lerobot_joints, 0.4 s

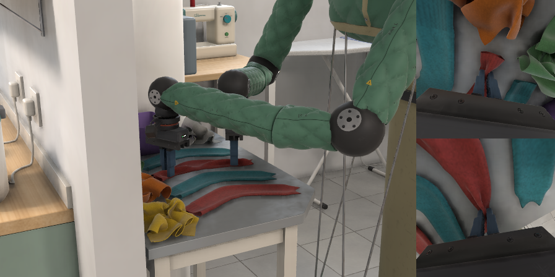R joints 5 33 -45 121 26 -99 80, 457 -128 14, 0 0 -100, -45 -89 0, 7. L joints 35 10 -63 88 35 -95 90, 652 -129 15, 0 0 -100, 47 -88 0, 7. Torso joints 893. Base. Camera 1180 1256 560, -40 -87 -30, -90 43 -2
{"right_j1.pos": 4.8, "right_j2.pos": 32.8, "right_j3.pos": -44.6, "right_j4.pos": 121.3, "right_j5.pos": 26.4, "right_j6.pos": -99.0, "right_j7.pos": 79.6, "right_grip.pos": 6, "left_j1.pos": 34.5, "left_j2.pos": 9.9, "left_j3.pos": -63.5, "left_j4.pos": 88.2, "left_j5.pos": 34.5, "left_j6.pos": -95.3, "left_j7.pos": 90.0, "left_grip.pos": 6, "t1.pos": 892.6, "forward.pos": 0.0, "left.pos": 0.0, "turn_left.pos": 0.0}

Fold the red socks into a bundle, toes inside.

{"right_j1.pos": 4.8, "right_j2.pos": 32.8, "right_j3.pos": -44.7, "right_j4.pos": 121.4, "right_j5.pos": 26.0, "right_j6.pos": -98.8, "right_j7.pos": 79.7, "right_grip.pos": 2, "left_j1.pos": 34.5, "left_j2.pos": 9.9, "left_j3.pos": -63.5, "left_j4.pos": 88.2, "left_j5.pos": 34.4, "left_j6.pos": -95.2, "left_j7.pos": 90.0, "left_grip.pos": 4, "t1.pos": 892.5, "forward.pos": 0.1, "left.pos": 0.1, "turn_left.pos": 0.0}
